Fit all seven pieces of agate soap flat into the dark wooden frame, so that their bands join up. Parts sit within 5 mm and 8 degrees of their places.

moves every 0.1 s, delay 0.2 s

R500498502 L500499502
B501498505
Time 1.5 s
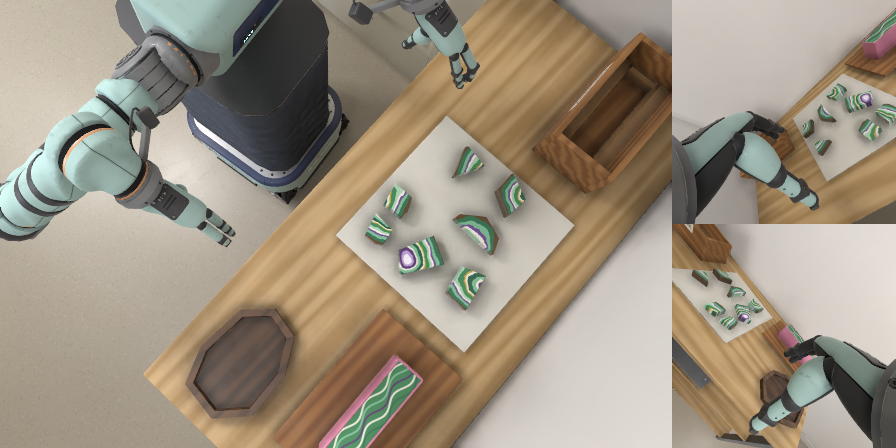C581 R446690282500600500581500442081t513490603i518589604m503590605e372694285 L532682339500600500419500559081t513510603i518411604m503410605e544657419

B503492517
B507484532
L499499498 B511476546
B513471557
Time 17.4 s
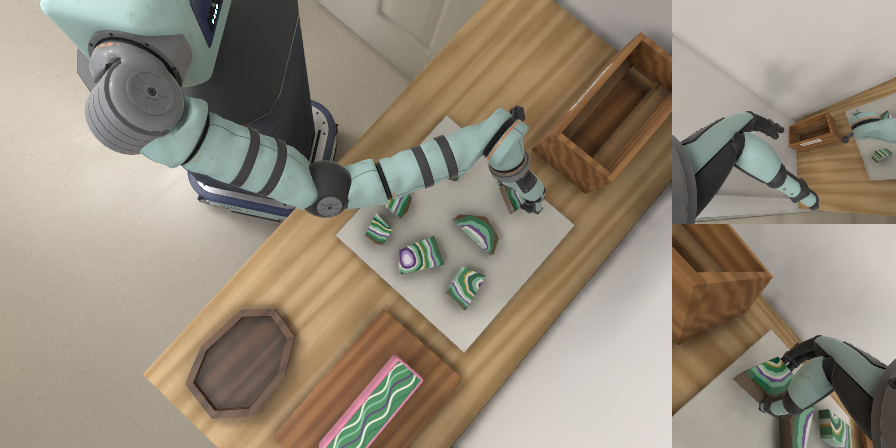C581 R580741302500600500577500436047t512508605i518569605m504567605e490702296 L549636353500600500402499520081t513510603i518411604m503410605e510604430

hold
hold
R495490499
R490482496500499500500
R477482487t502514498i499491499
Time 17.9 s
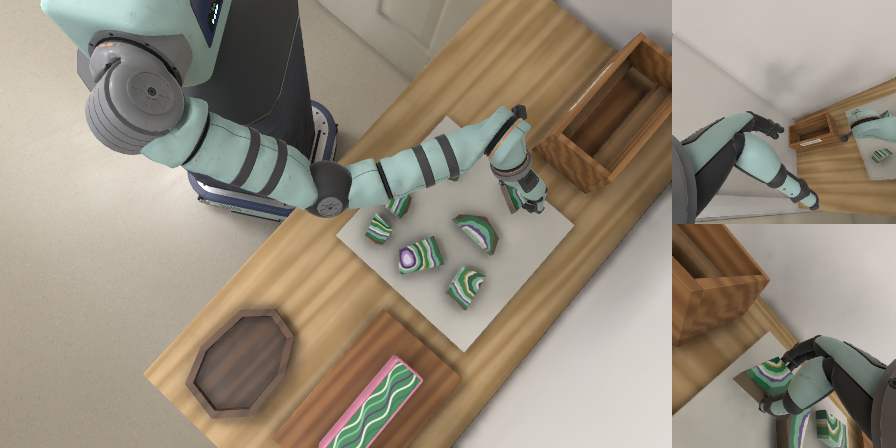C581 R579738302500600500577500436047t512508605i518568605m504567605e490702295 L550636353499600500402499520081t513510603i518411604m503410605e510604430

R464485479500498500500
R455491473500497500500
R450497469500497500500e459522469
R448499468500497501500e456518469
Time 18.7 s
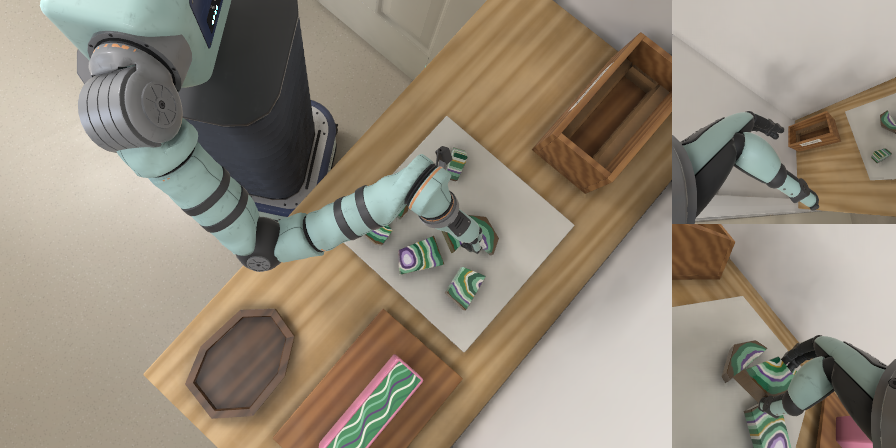C581 R543734279501600500582499442047t513508604i517569605m503567605e458718272 L549636353499600500402499520081t513510603i518411604m503410605e510604430

R448500469500496501500
R448500469500496501500
R448500469500496501500
R448501469500496501500
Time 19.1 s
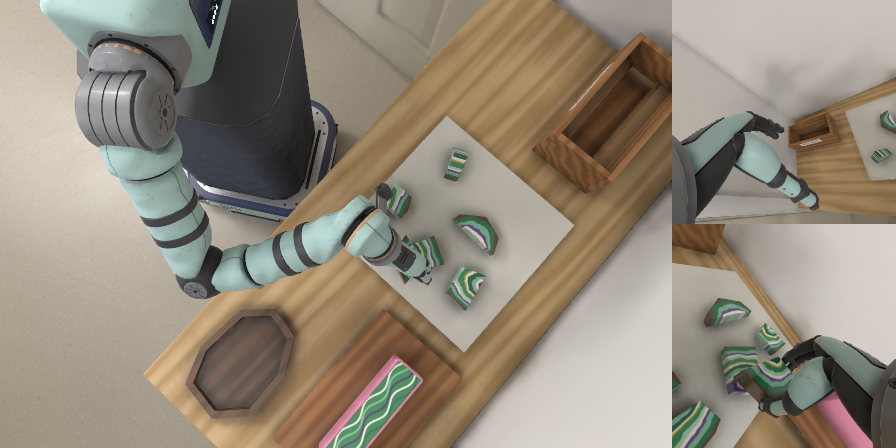C581 R518734263501600500586500448047t513508604i517569605m503567605e433717261 L549636353499600500402499520081t513510603i518411604m503410605e510604430

R448500470500496500500t500514499
R448500470500496500500
R448500469499496501500
R449499470499497501500e449483511
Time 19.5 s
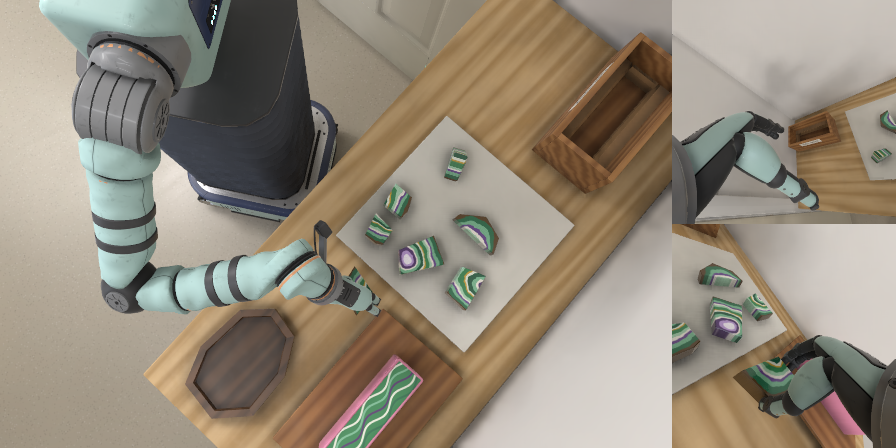C581 R498735251501600501588500453047t513508604i517569605m503567605e405709258 L549636353499600500402499520081t513510603i518411604m503410605e510604430

R449500470500497500500e453485516
R448500470500496500500e458484517
R448500470499496501500e463484517
R449500470499497501500e469486517
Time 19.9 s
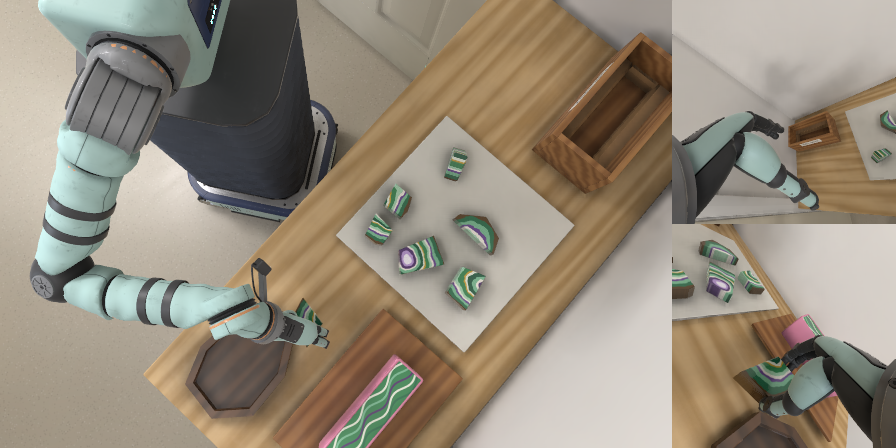C581 R476736236501600501591499459047t513508604i517569605m503567605e383701264 L549636353499600500402499520081t513510603i518411604m503410605e510604430

R449500470500497501500e474487516
R449500470500497501500e479488514
R449501470499497500500e484491513
R453504473499497500500e490496510
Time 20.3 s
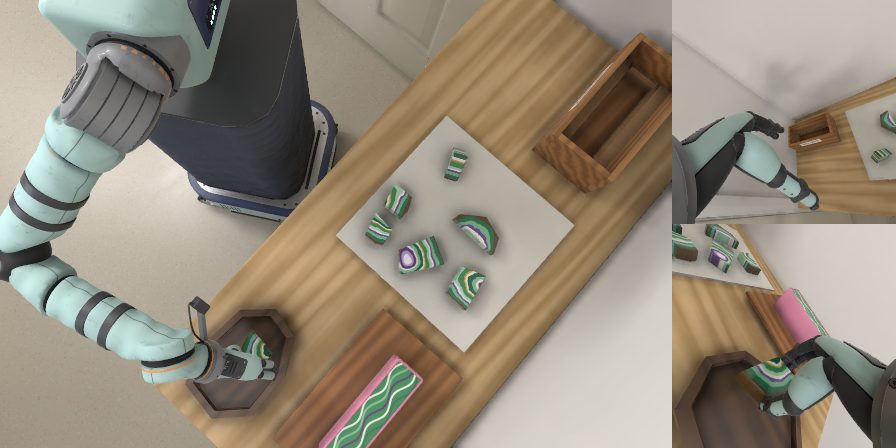C581 R450736220500600501593500464047t513508604i517569605m503567605e371695271 L549636353499600500402499520081t513510603i518411604m503410605e510604430

R460507477e495500506
R474510485500499501500e500504503
R487511493
R495506498
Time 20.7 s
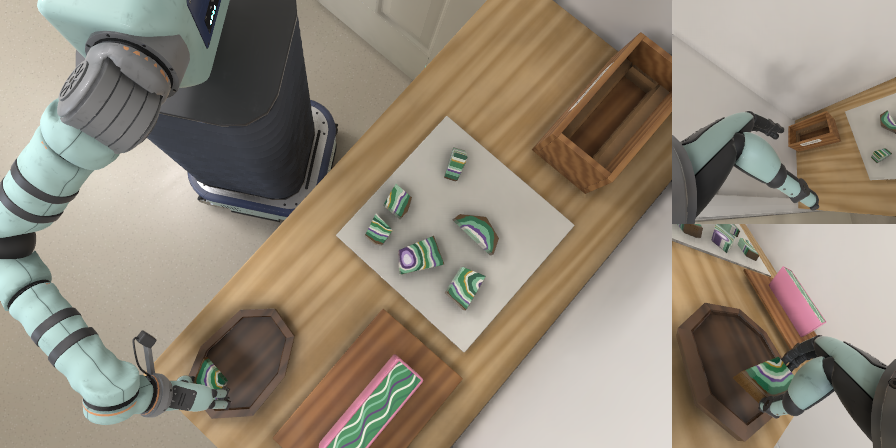C581 R436740212501600501594500466047t513508604i517569605m503567605e369695274 L549636353500600500402500520081t513510603i518411604m503410605e510604430

hold
hold
R500498501499500500500
hold
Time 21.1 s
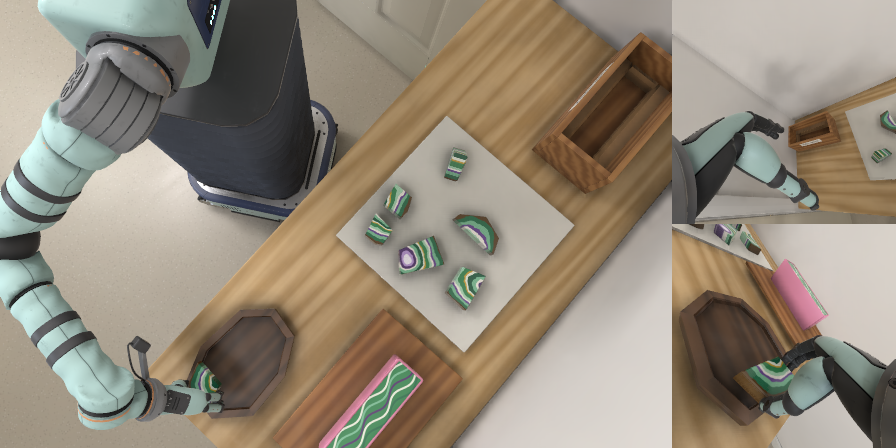C581 R435742211500600500594500466047t513508604i517569605m503567605e369696275 L549636353500600500402499520081t513510603i518411604m503410605e510604430

hold
hold
Rt499514499
R500498502
hold
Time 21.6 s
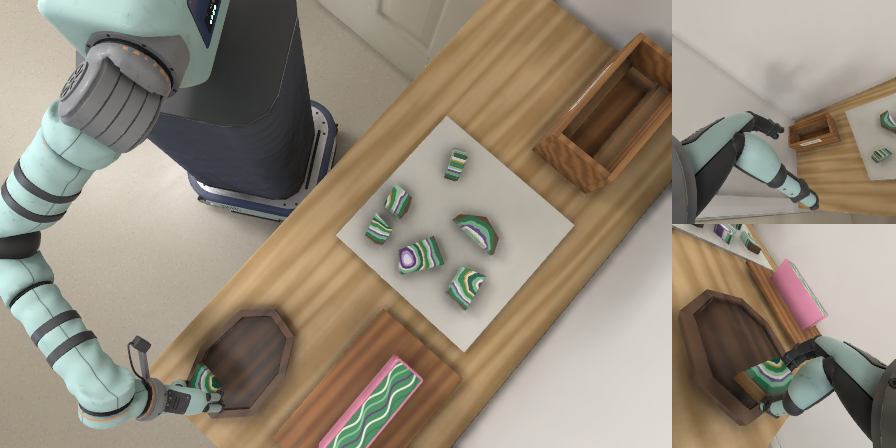C581 R435742211500600500594500466047t512508604i517568605m503567605e369696275 L549636353500600500402500520081t513510603i518411604m503410605e510604430

R500498502
hold
hold
R500504501
R500510502t502514499
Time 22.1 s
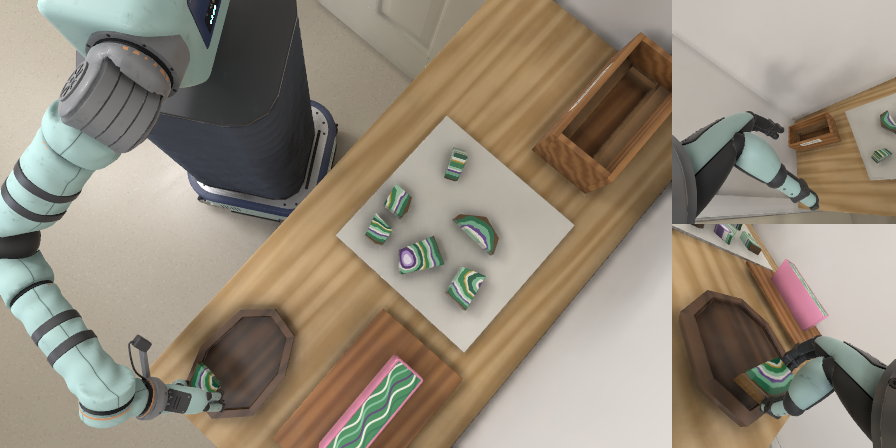C581 R435742211500600500594500466047t511508604i517568605m503567605e369696275 L549636353500600500402500520081t513510603i518411604m503410605e510604430

R500513502500501500500
R499514501
R499511501
R500508501
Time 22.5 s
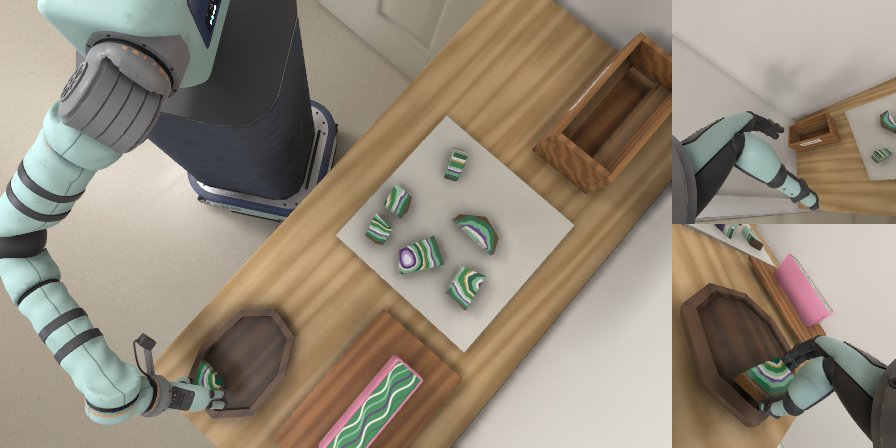C581 R435749211500600500594500465047t512508604i517568605m503567605e370700276 L549636353500600500402500520081t513510603i518411604m503410605e510604430

R500504501
hold
hold
R499498501t501507500i500495500m500497500
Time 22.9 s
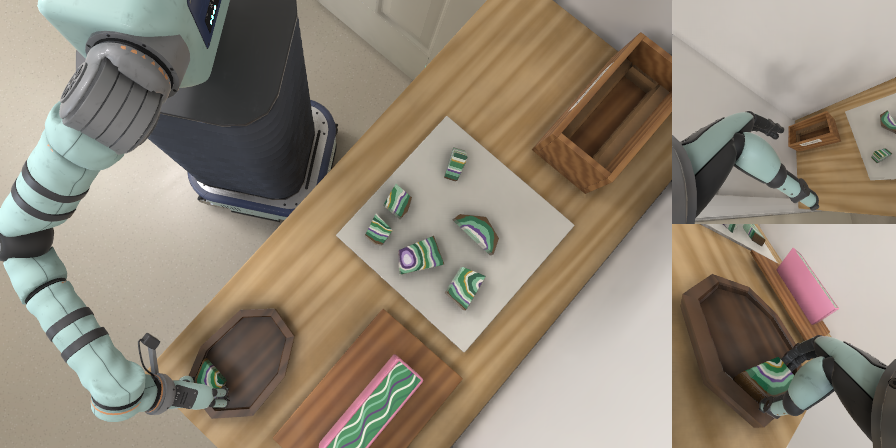C581 R435751211500600500594500465048t512507604i518569605m503567605e371701276 L549636353500600500402499520081t513510603i518411604m503410605e510604430

Rt500499500i500499500m500499500
R499497501i500501500m500501500
R499496501t500499500i500502500m500502500
R500491501t500499500i500503500m500503500
R501484503t500498500i500503500m500503500
R507476509t500497500i500504500m500504500
R516471516t500499500m500504500
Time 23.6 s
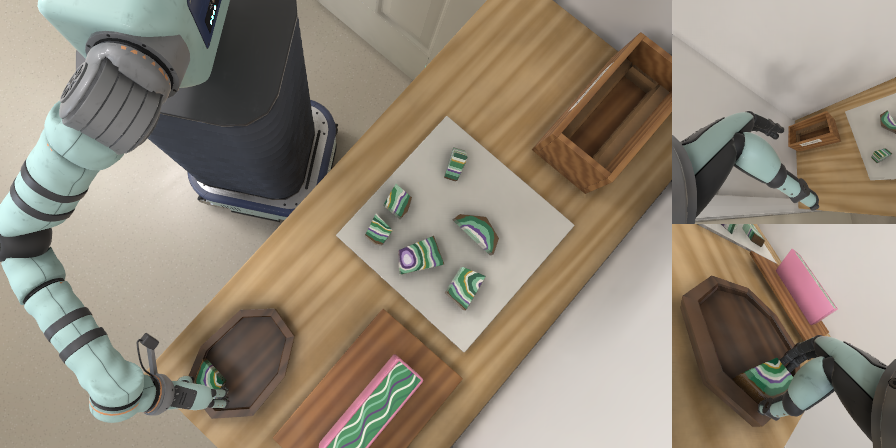C581 R436748211500600500594500465053t512505604i518571605m503570605e370699276 L549636353500600500402500520081t513510603i518411604m503410605e510604430

R528476526500499500500
R539485536m500502500e503500496
R544492540e508507495
R544495541e512509492
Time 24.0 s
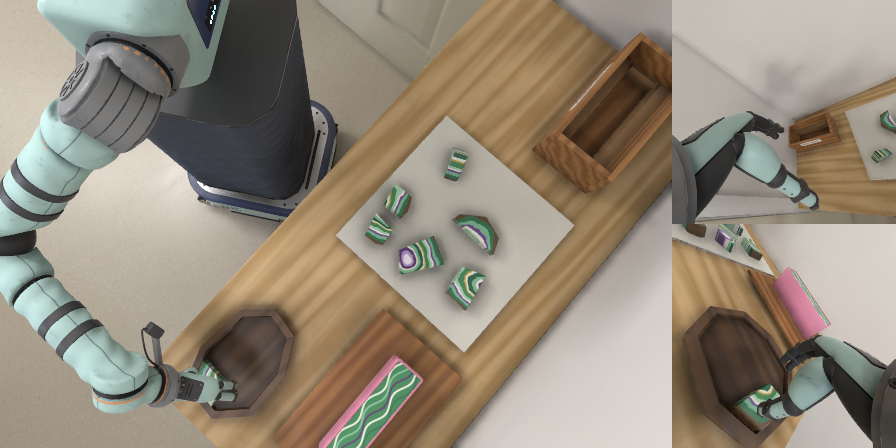C581 R445739220500600500594500466058t512504604i518574605m503574605e369695274 L549636353500600500402500520081t513510603i518411604m503410605e510604430

R544496541t501500500e516511490
R544497541e522514487
R544497541501499499500e527515485
R544496541e532517484
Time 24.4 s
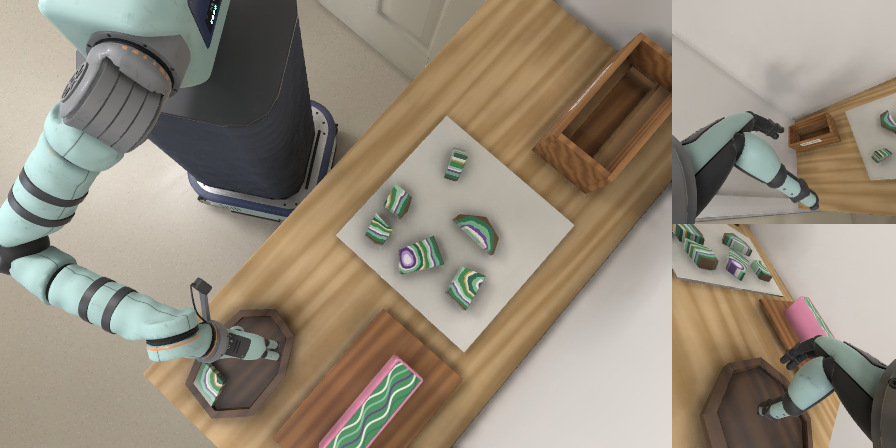C581 R467737240500600499594500466058t513504604i518574605m503574605e376700270 L549636353500600500402500520081t513510603i518411604m503410605e510604430

R544496541e538518484
R543496541500499500500e544519485
R543496541e549519488
R543496540e553519492
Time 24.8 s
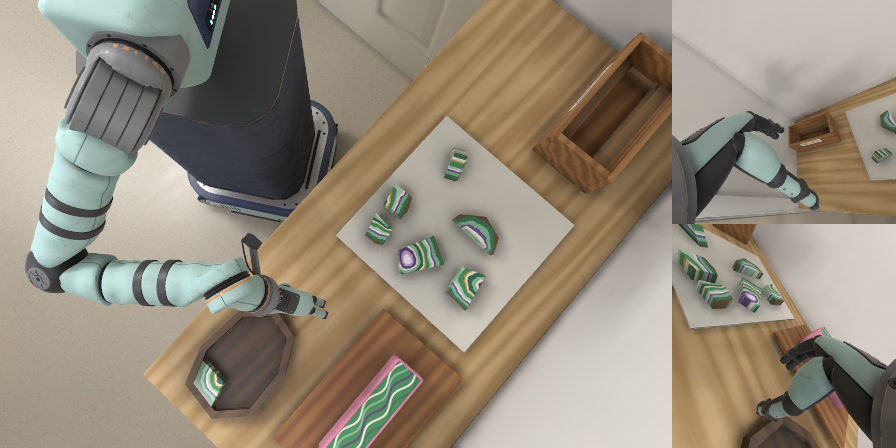C581 R484736256500600500594500467058t513504604i518574605m503574605e393708263 L549636353500600500402500520081t513510603i518411604m503410605e510604430

R544496541501499499500e557520497
R544496541e559520504
R543496541e560518510
R543496541e559515516
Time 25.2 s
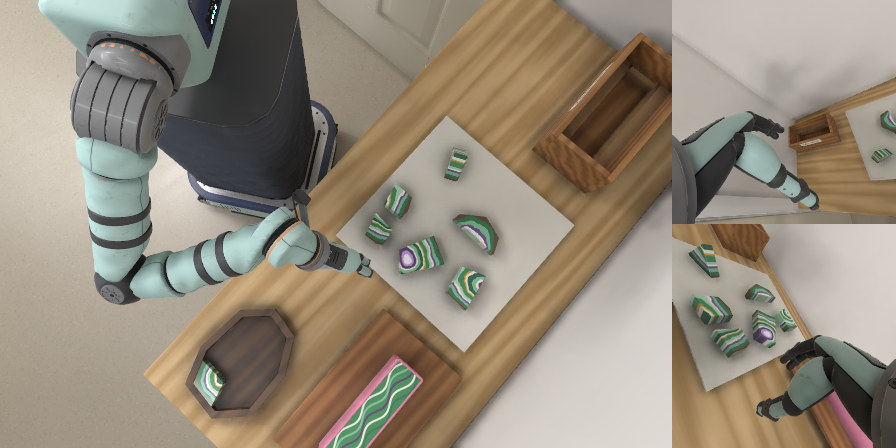C581 R506735276500600500595500468058t513504604i518574605m503574605e418717262 L549636353500600500402500520081t513510603i518411604m503410605e510604430

R543496541500499500500e557512521
R543496541e556508525
R543496541
R543497541501499499500
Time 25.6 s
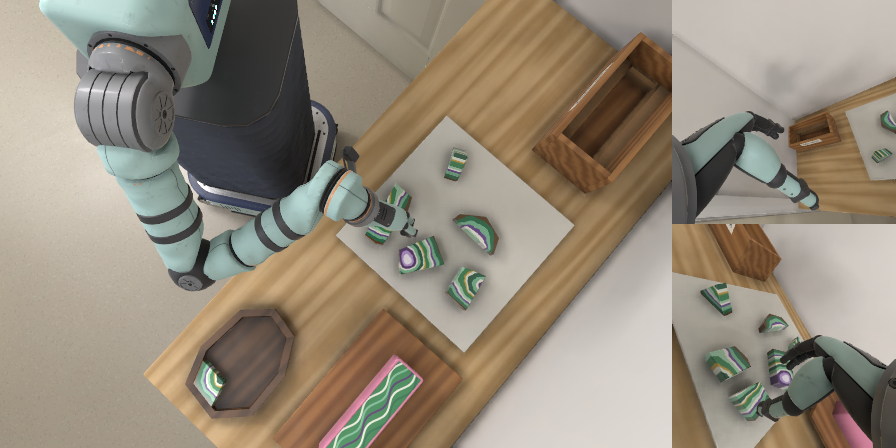C581 R523735292499600499595500468058t513504604i518574605m503574605e444722271 L549636353500600500402500520081t513510603i518411604m503410605e510604430

R543497541
R542498540
R539501536
R533505531
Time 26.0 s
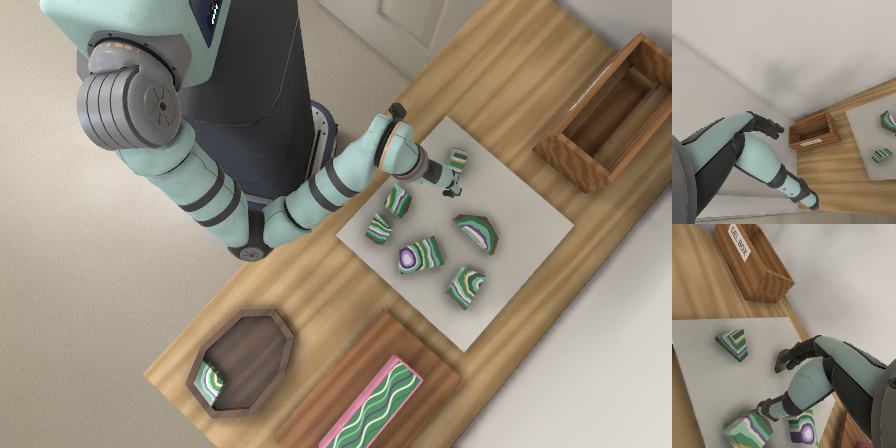C581 R543734310499600500595500469058t513504604i518574605m503574605e465721285 L549636353500600500402500520081t513510603i518411604m503410605e510604430

R521509521
R510511510
R503507503
hold
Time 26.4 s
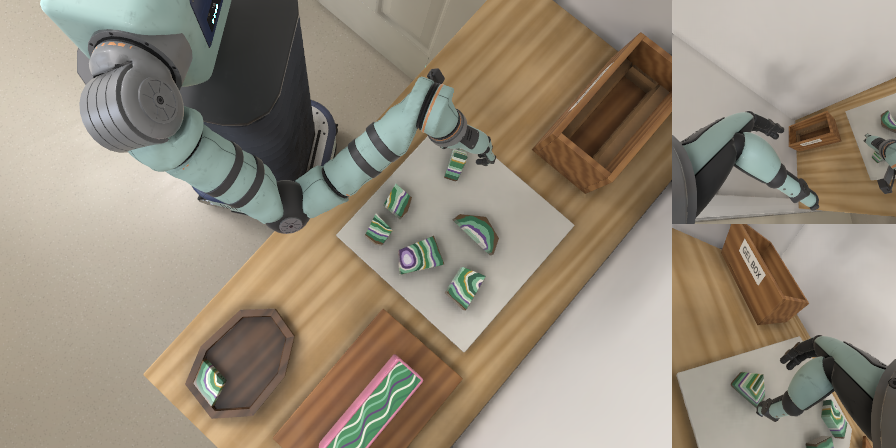C581 R556737322499600499595500469058t513504604i518574605m503574605e474718292 L550636353499600500402499520081t513510603i518411604m503410605e510604430

hold
hold
hold
hold
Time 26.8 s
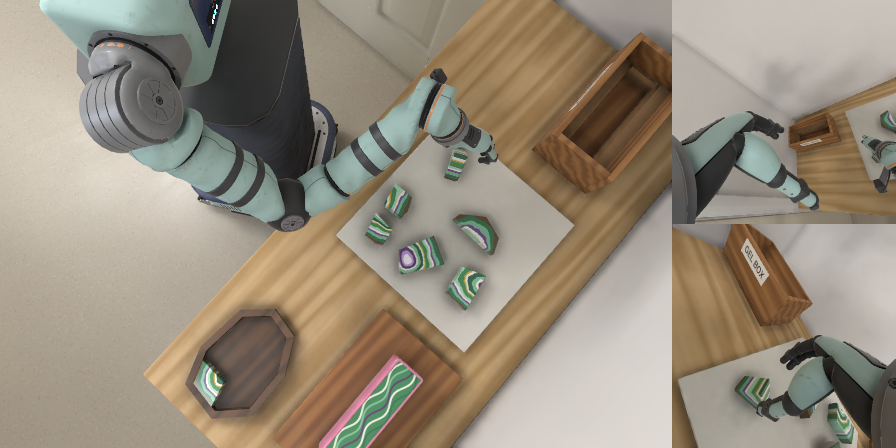C581 R556738322500600500595500469058t513504604i518574605m503574605e474718292 L549636353500600500402500520081t513510603i518411604m503410605e510604430

hold
R498499500
R498499499
hold
hold
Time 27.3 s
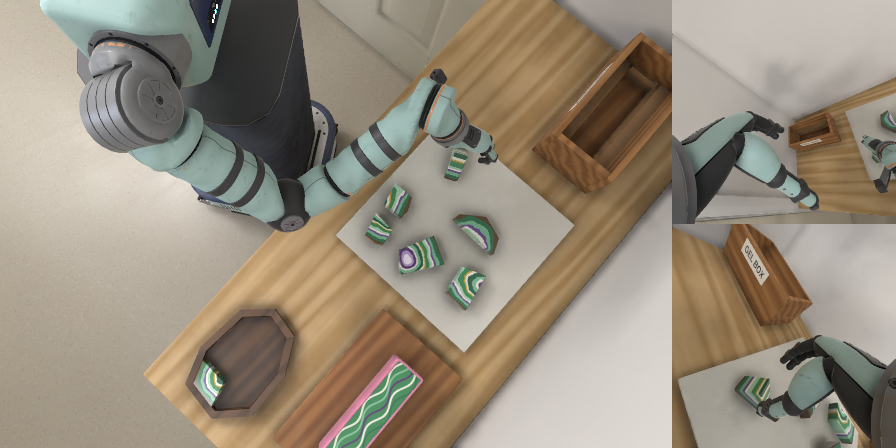C581 R556739322500600500595500469058t513504604i518574605m503574605e473718292 L549636353500600500402499520081t513510603i518411604m503410605e510604430

hold
R499506500t500505500i500495500m500495500
R499513500
R500516500t500505500i500495500m500495500e498500495
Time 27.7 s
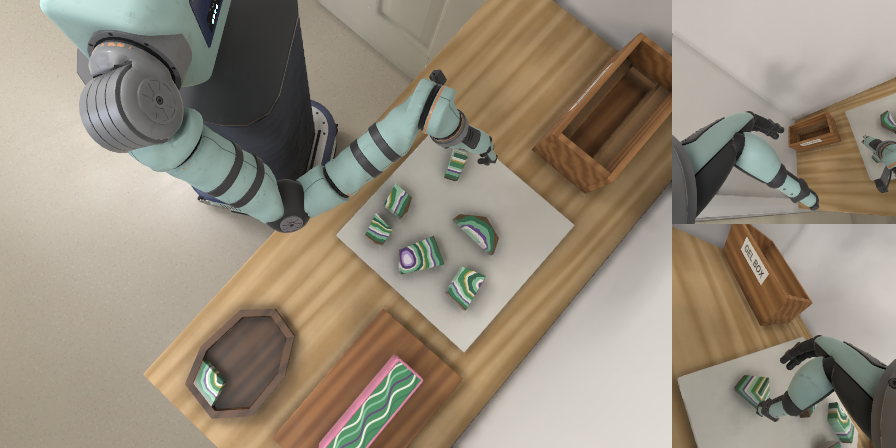C581 R556740322500600500595500469056t513505604i518573605m503574605e473718291 L549636353500600500402499520081t513510603i518411604m503410605e510604430

R500517500500499500500t500502500i500499500m500499500
R499515500t500506500i500496500m500498500
R499511501t500501500i500499500m500499500
R499506501t500505500i500496500m500497500
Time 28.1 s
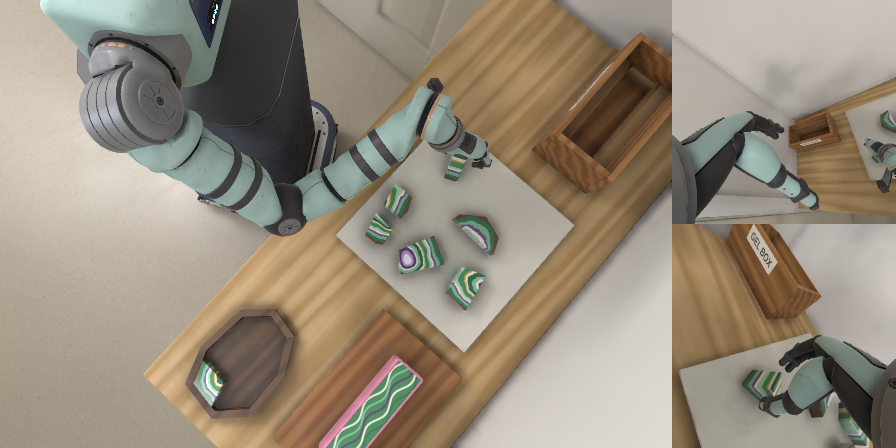C581 R556748322500600500595500470047t513510604i518569605m503569605e472719290 L549636353500600500402499520081t513510603i518411604m503410605e510604430

Rt499500500i501500500m500499500
Ri500501500
Ri500501500
Rt500502500i500497500m500497500
Rt500508500i500491500m500491500
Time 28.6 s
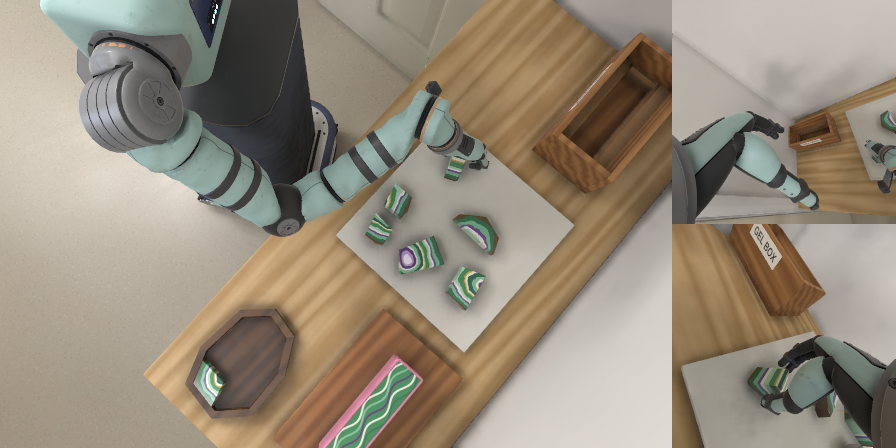C581 R556750322500600500595500470043t512512604i518567605m503567605e471719290 L549636353500600500402499520081t513510603i518411604m503410605e510604430

Rt500506500i500493500m500493500
Rt500505500i500497500m500499500
Rt500501500i500498500m500498500
Rt500504500i500495500m500495500
Rt500504500
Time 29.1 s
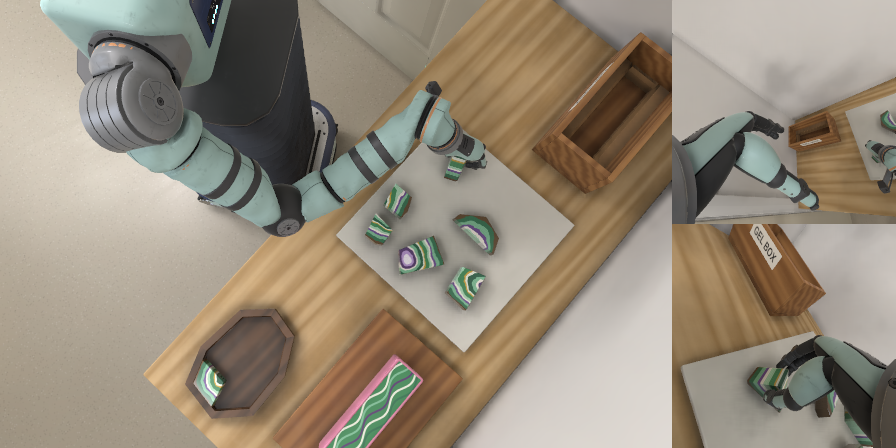C581 R556750322500600500595500470030t513518605i518560605m503561605e471719290 L549636353500600500402499520081t513510603i518411604m503410605e510604430

Rt500505500m500496500
Rt501505499i500497499m500500499
Rt501510497i500494498m500498498
Rt501514496i499492497m500497498
R499494500m500496499
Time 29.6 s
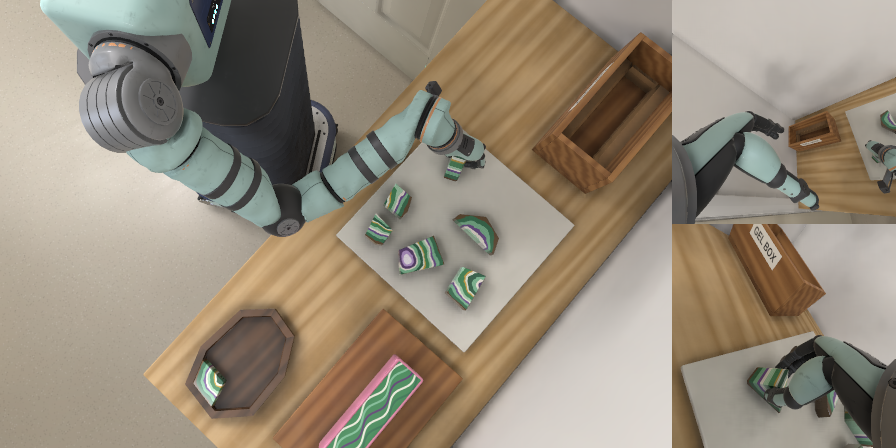C581 R556750322500600500595500470025t513520605i518557605m503558605e471719290 L549636353500600500402499520081t513510603i518411604m503410605e510604430

R499489500i499491498m500495499
R499486501i500491498
R499486501
R499490500
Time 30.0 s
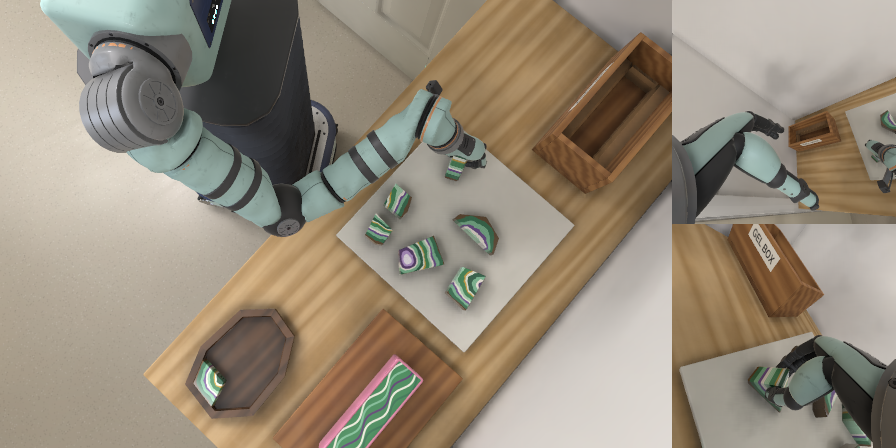C581 R556746322500600500595500470023t513521604i517557605m503557605e472719290 L549636353500600500402499520081t513510603i518411604m503410605e510604430

hold
hold
hold
R498498501501500505500
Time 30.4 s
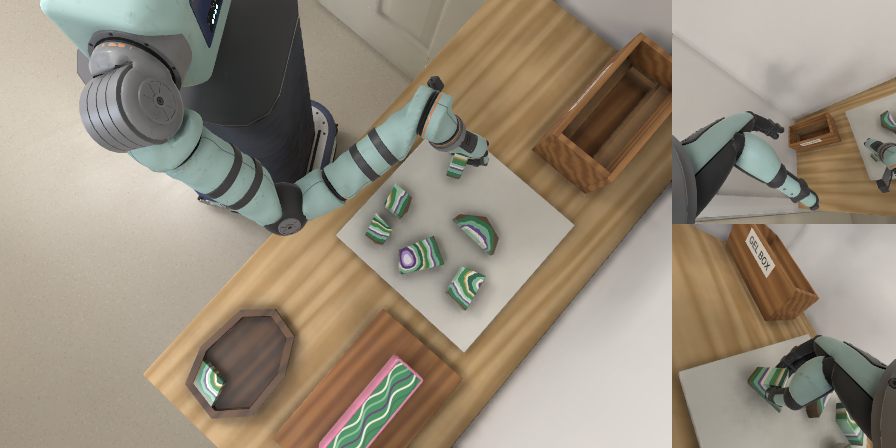C581 R556744322500600500595500470023t513521604i518557605m503557605e472719290 L549636353500600500402499520081t513510603i518411604m503410605e510604430

R496498502503499511500
R496498501505498515500
R495499501505497517500
R495499501505496518500
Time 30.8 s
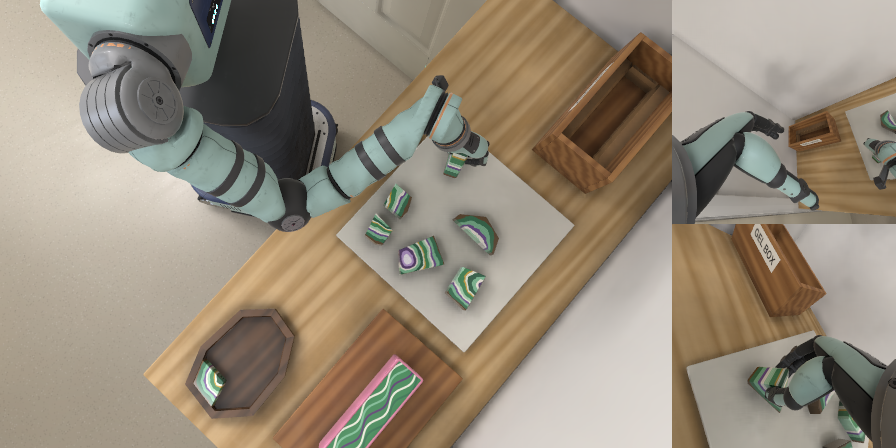C581 R555744322485599504595515472023t513521604i518557605m503557605e475717293 L549636353500600500402500520081t513510603i518411604m503410605e510604430

R495499501505496519500e518486508
R494499501505496519500e520482505
R494499502505496519500e520479501
R494499502504496519500e521478504
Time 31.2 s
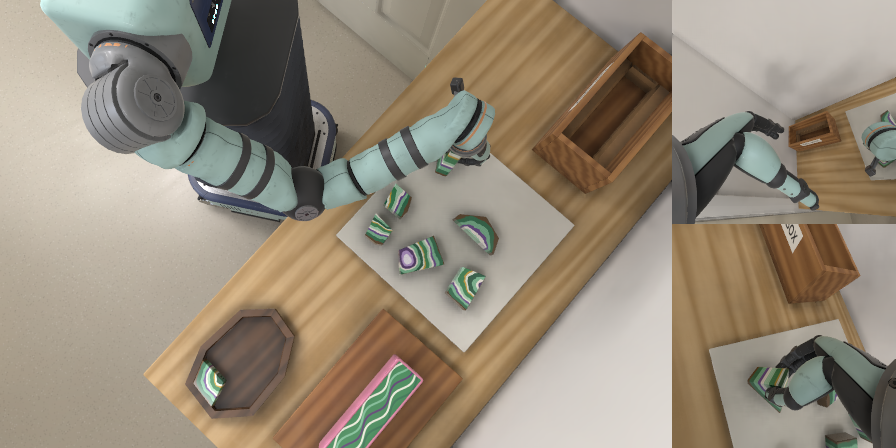C581 R552744323457590510588544480023t513521604i518557605m503557605e483712296 L549636353500600500402500520081t513510603i518411604m503410605e510604430

R495500501504496519500e521477506
R495501502504496519500e521473506
R494503502503496518500e521472509
R494507501502496513500e514481512
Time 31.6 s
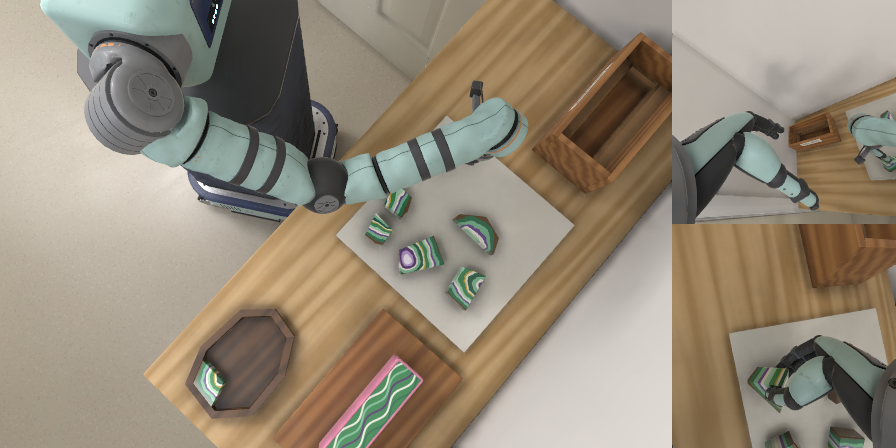C581 R549745324432572511571569489023t513521604i518557605m503557605e491701298 L549636353500600500402500520081t513510603i518411604m503410605e510604430

R494511501501495506500
R495510501500496502500
R497507500
R498503500
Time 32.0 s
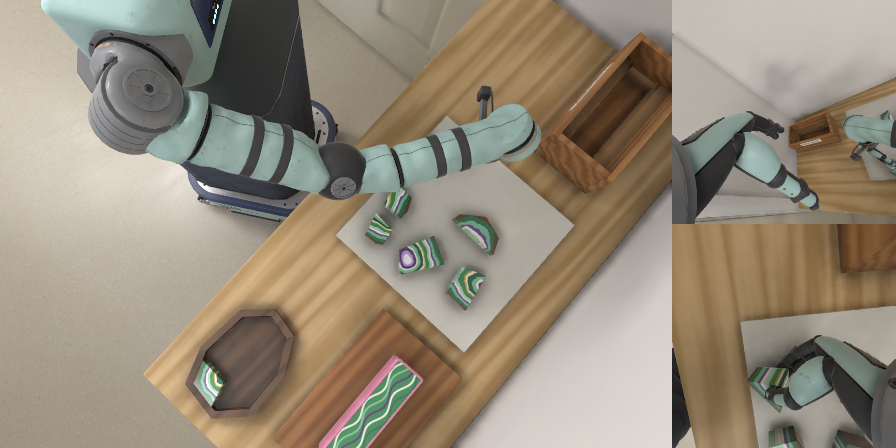C581 R547749324422562508562578494023t513521604i518557605m503557605e495697302 L549636353500600500402499520081t513510603i518411604m503410605e510604430

hold
hold
Rt500510498i500493498m500497499
Rt500503500i500498500m500499500
Rt500499500i500501500m500501500
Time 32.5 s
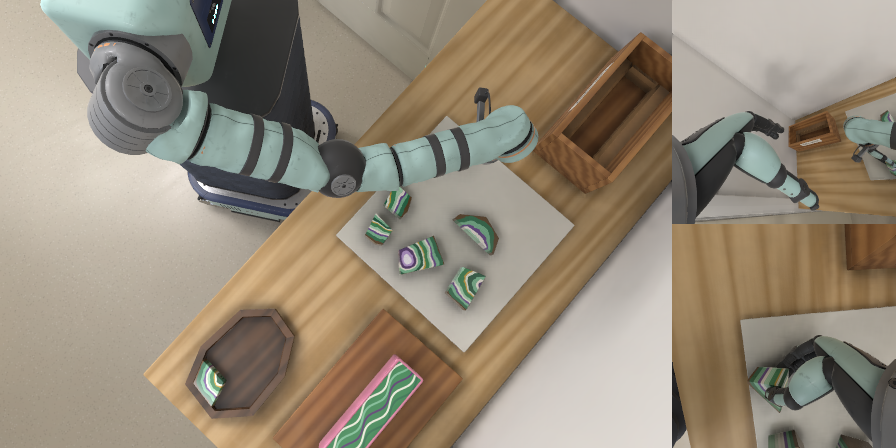C581 R547751324422563507562578494023t513521604i518557605m503557605e495697303 L549636353499600500402499520081t513510603i518411604m503410605e510604430

Rt500499500i500502500m500501500
Rt500499500i500502500m500502500
Rt500498500i500502500m500503500
Rt500495500i500505500m500505500
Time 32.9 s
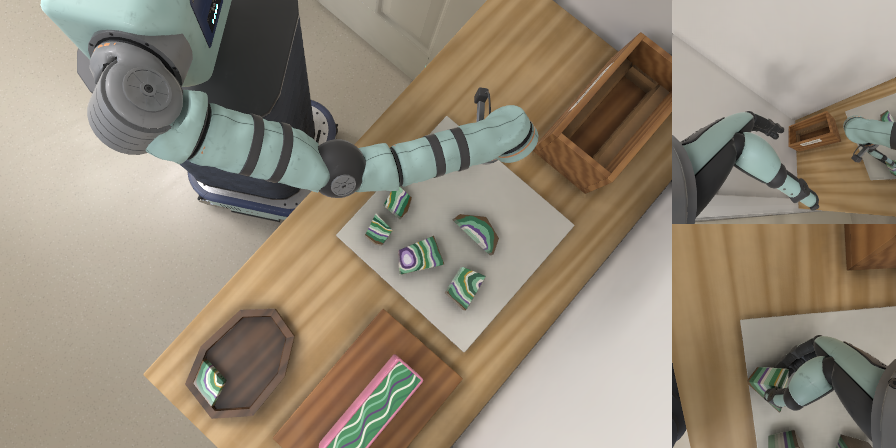C581 R547750324422563507562578494027t512519605i518559605m503559605e495697303 L549636353500600500402499520081t513510603i518411604m503410605e510604430

hold
Rm500503500
hold
Ri500501500
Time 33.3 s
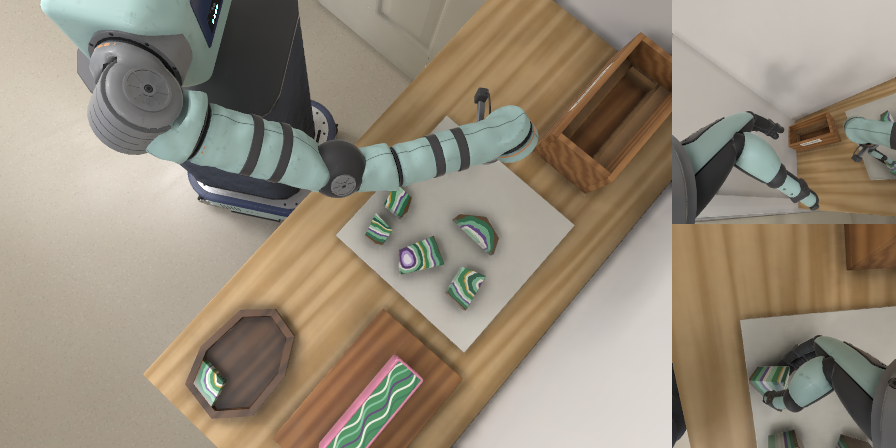C581 R547750324422563507562578494036t512515605i518563605m503563605e495697303 L549636353500600500402499520081t513510603i518411604m503410605e510604430

R501495500
R505492500m501502500
R507491500m500501500
R508489499
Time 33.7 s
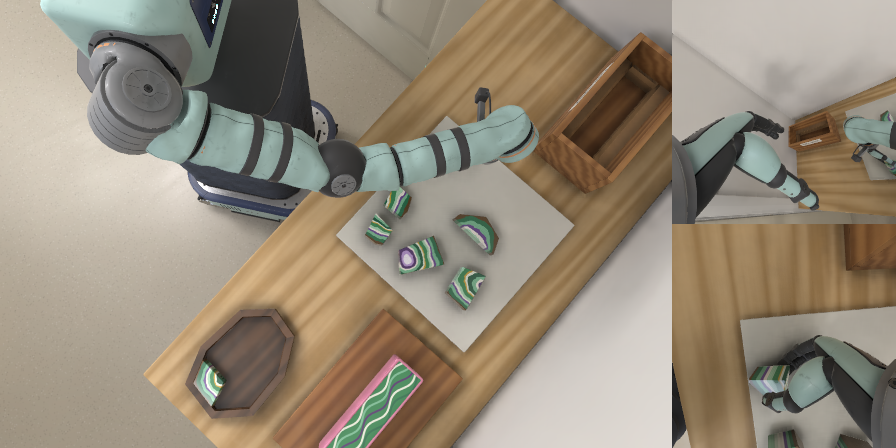C581 R548749324422563507562578494037t512514605i518564605m503564605e496695304 L549636353500600500402499520081t513510603i518411604m503410605e510604430

R509484499
R510479499
R507475499
R503474500
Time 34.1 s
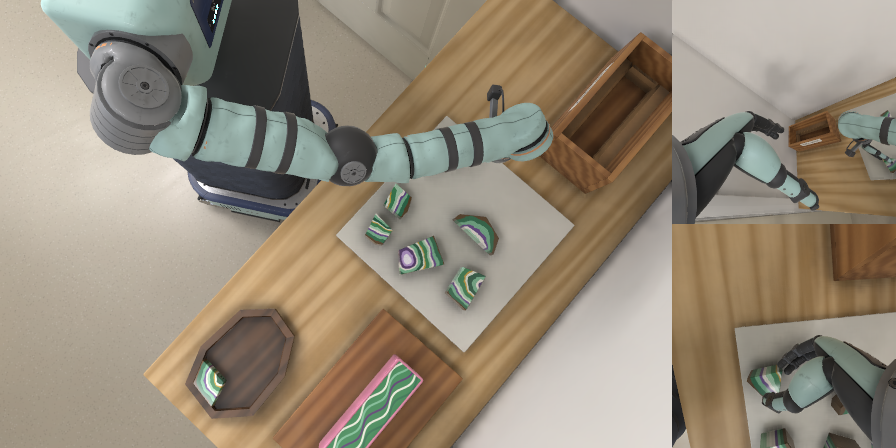C581 R552744323422562507562578494038t512514605i518565605m503565605e501687308 L549636353500600500402499520081t513510603i518411604m503410605e510604430

R500477500
R498481499
R498488500
hold
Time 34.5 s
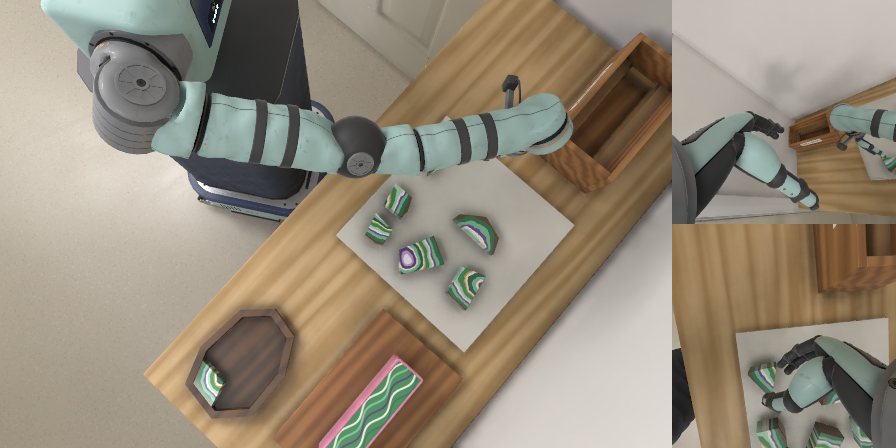C581 R555735323422563507562578494038t512514605i518565605m503565605e502684307 L549636353500600500402499520081t513510603i518411604m503410605e510604430

hold
hold
R497498500
Rt500497500i500503500m500502500
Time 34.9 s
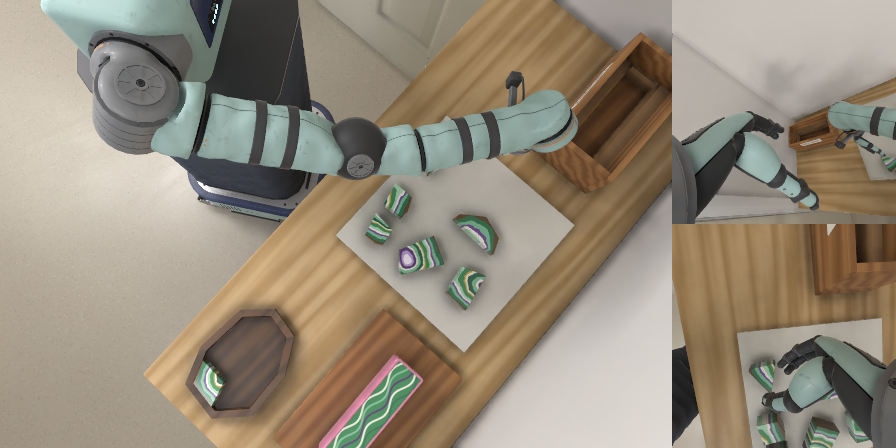C581 R555733323422563507562578494038t512514605i518565605m503565605e502684307 L549636353499600500402499520081t513510603i518411604m503410605e510604430

R497499500500502496500t500492500i500508500m500508500
R496499500499504491500t500488500i500512500m500512500
R494500500497507486500
R492502500496510482500
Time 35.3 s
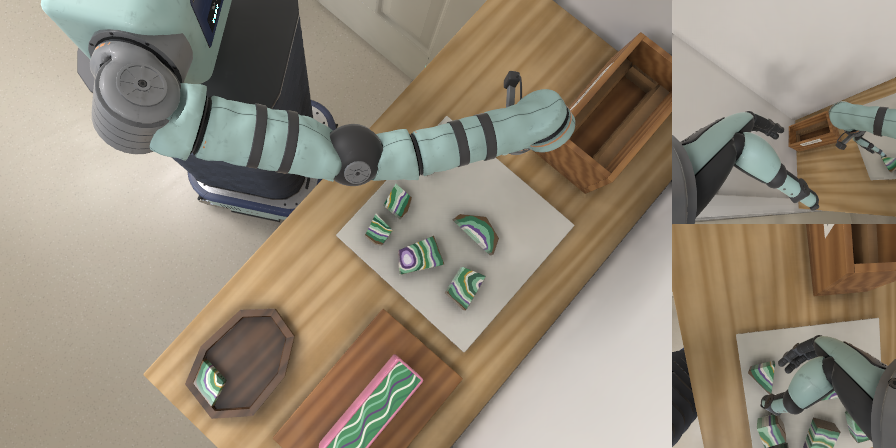C581 R555733323427568509567574492052t512507605i518572606m503572605e499689302 L550636353499600500402499520081t513510603i518411604m503410605e510604430

R490502500496513479500
R490502501494516478500
R491503502492517478500
R492503503491517478500
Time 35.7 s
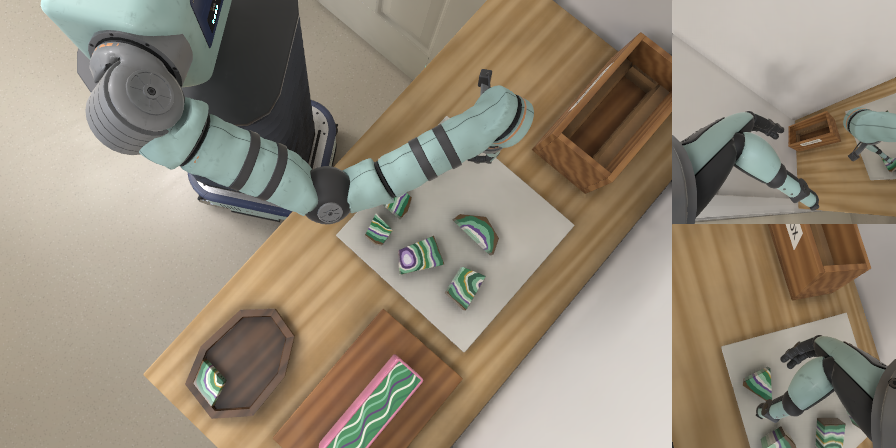C581 R552736323458590515584544468063t512502605i518577605m503577605e488703291 L549636353500600500402499520081t513510603i518411604m503410605e510604430

R493503504490517480500
R493504504488518481500
R492506503488520484500
R492507503490522488500
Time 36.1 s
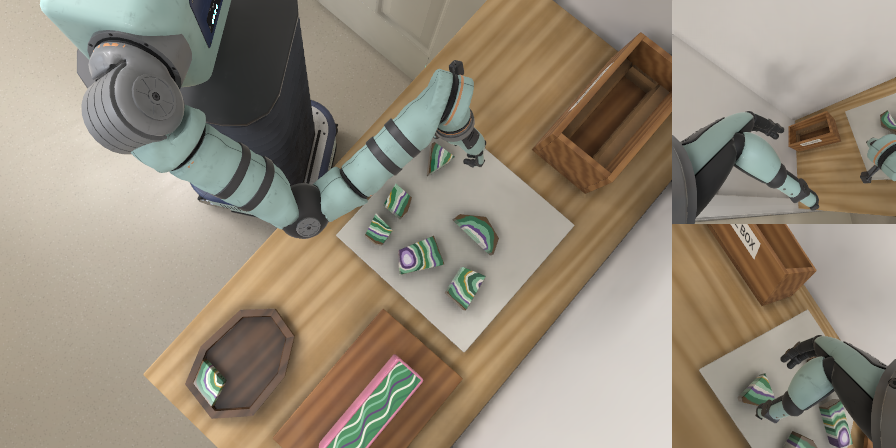C581 R550738324488599508582514444063t512502605i518577605m503577605e480712289 L549636353499600500402499520081t513510603i518411604m503410605e510604430

R493507503494522494500
R494507503498521499500
R495507502499516500500
R496506501499511500500
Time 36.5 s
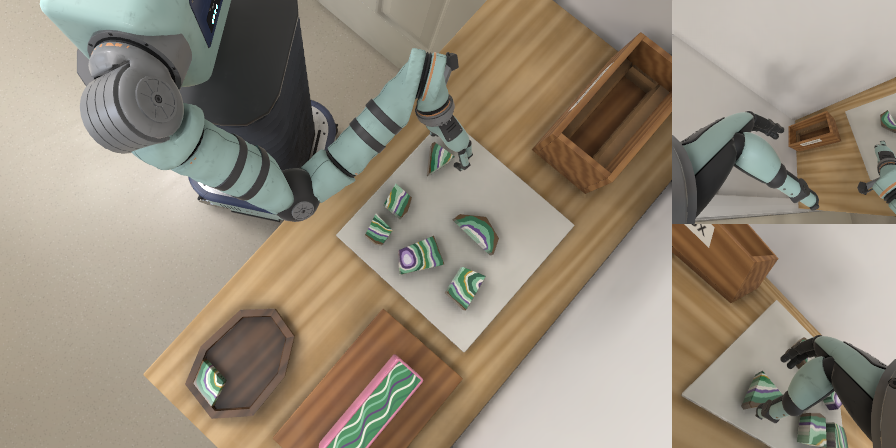C581 R548742325500600501560500420063t512502605i518577605m503577605e476718300 L549636353500600500402499520081t513510603i518411604m503410605e510604430

hold
hold
R499498500500500500500
hold
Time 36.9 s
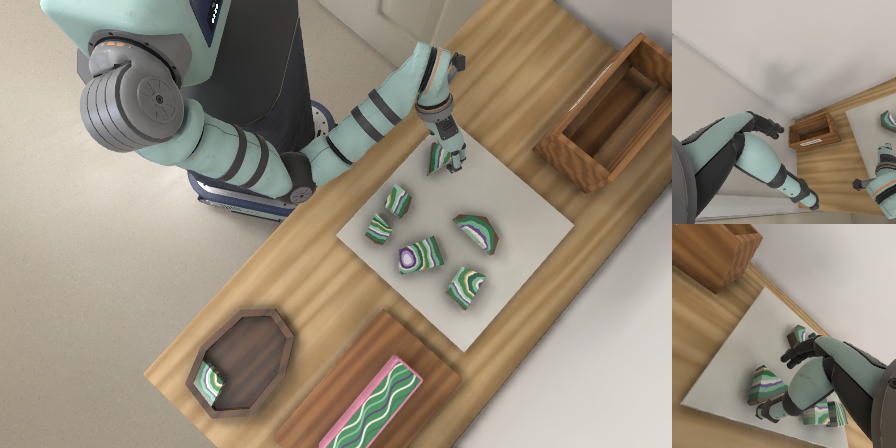C581 R547744325500600500551500414063t512502605i518577605m503577605e475720304 L549636353500600500402499520081t513510603i518411604m503410605e510604430

hold
R499504500
R498509499e501498492
R498511499e501498492
R499512499e501498494
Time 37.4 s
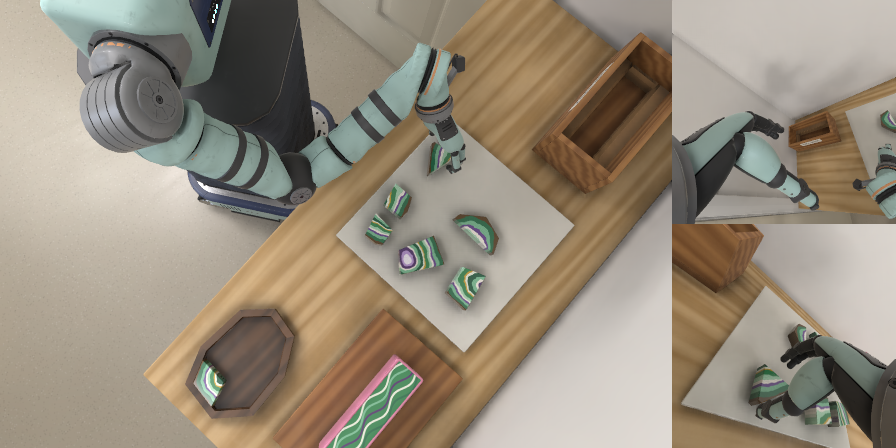C581 R547747325500600500551500414063t512502605i518577605m503577605e475720303 L549636353499600500402499520081t513510603i518411604m503410605e510604430

R499511500e501498495
R499508500
R499504500
hold
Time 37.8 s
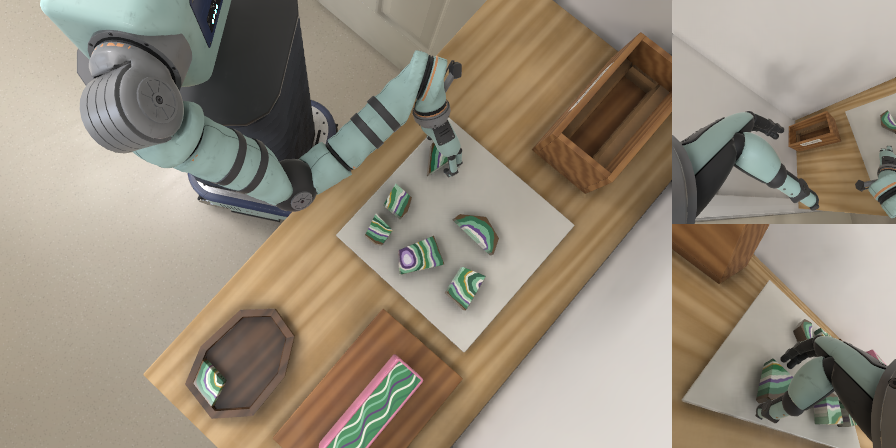C581 R547751325500600500551500414063t512502605i518577605m503577605e475719301 L549636353500600500402499520081t513510603i518411604m503410605e510604430

hold
Rt501503500i500497500m500497500
Rt501508500i500492500m500492500
Rt500501500i500499500m500498500
Rt500506500i500497500m500498500
Rt500501500i500498500m500498500
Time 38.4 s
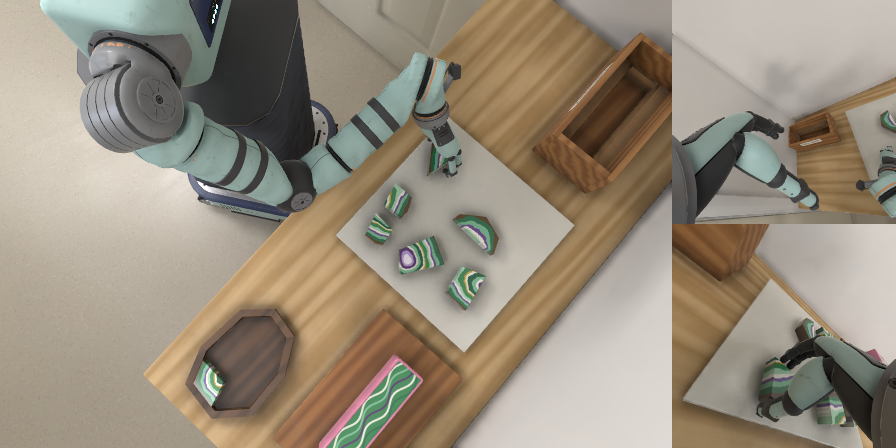C581 R547752325500600500551500414054t513506605i518572605m503573605e475719300 L549636353500600500402499520081t513510603i518411604m503410605e510604430

Rt500504500i500495500m500495500
Rt500504500i500495500m500495500
Rt500504500i500496500m500495500
Rt500501500i500499500m500499500
